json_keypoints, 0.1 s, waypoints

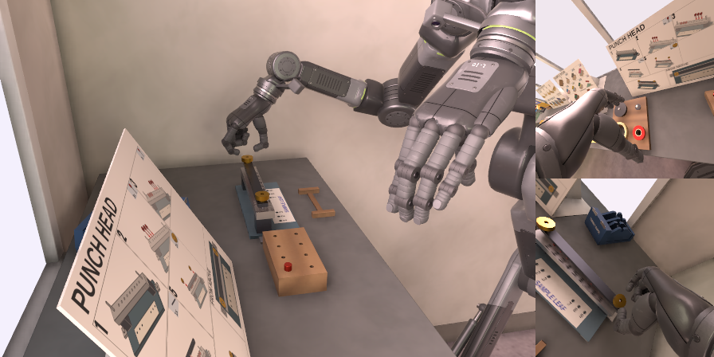R 277 -570 93, 0 0 -100, 98 -18 0, 21, tips 16 22 106, 17 72 108, 6 43 74, -10 40 66, -22 39 60. L 413 25 259, 0 0 -100, -100 0 0, 96, tips 15 12 123, 21 -106 124, 4 -106 125, -13 -107 122, -28 -104 102. Base. Camera 810 281 462, -53 -75 -40, -82 58 -1
{"right": {"points": [276.6, -569.9, 213.2, 256.7, -566.7, 93.2, 296.7, -574.0, 93.2], "thumb": [16.4, 21.8, 106.4], "index": [16.9, 71.8, 108.0], "middle": [5.7, 43.1, 74.0], "ring": [-10.0, 40.0, 65.9], "little": [-21.6, 38.7, 59.8]}, "left": {"points": [412.9, 24.9, 378.6, 354.8, 25.2, 258.7, 470.8, 25.2, 258.6], "thumb": [15.0, 12.0, 123.1], "index": [21.1, -105.6, 124.2], "middle": [4.0, -106.2, 125.3], "ring": [-12.6, -106.9, 121.5], "little": [-28.2, -104.4, 102.2]}, "base": [0.0, 0.0, 0.000]}

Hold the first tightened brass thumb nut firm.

{"right": {"points": [276.1, -570.1, 194.1, 256.0, -567.1, 74.1, 296.3, -574.5, 74.2], "thumb": [15.8, 21.3, 106.6], "index": [16.9, 71.9, 107.9], "middle": [5.7, 43.1, 74.1], "ring": [-10.1, 41.0, 65.7], "little": [-21.4, 38.6, 59.8]}, "left": {"points": [413.5, 25.4, 378.4, 355.4, 25.5, 258.5, 471.4, 25.5, 258.4]}, "base": [-0.3, -0.2, 0.000]}
